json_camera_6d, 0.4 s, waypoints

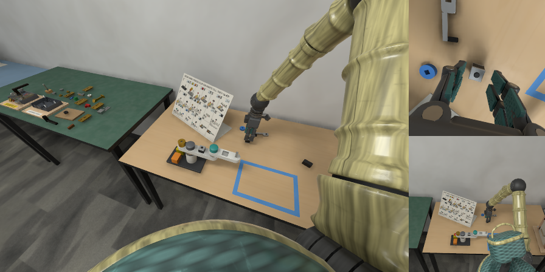R 264 -8 902, -1 70 71, -23 69 -68, 51. Base. Head -16 45. Camera 695, 0 -71 -71
{"arm": {"position": [0.264, -0.008, 0.902], "rotation": [0.972, 0.174, -0.156, -0.233, 0.693, -0.682], "gripper": 0.051}, "base": [0.000, 0.000, 0.000], "head": [-0.278, 0.786]}

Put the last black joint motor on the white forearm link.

{"arm": {"position": [0.265, 0.011, 0.921], "rotation": [0.961, 0.204, -0.186, -0.276, 0.683, -0.676], "gripper": 0.037}, "base": [0.000, 0.000, 0.000], "head": [-0.276, 0.786]}
